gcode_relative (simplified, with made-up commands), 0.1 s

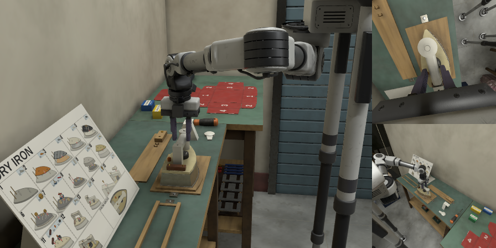R 591 74 929, 0 -1 -100, -100 1 0, 32. Base. Camera 361 1179 1399, 18 -92 -36, -98 -18 -3

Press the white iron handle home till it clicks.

G91 G1 X-0.3 Y-0.1 Z3.2
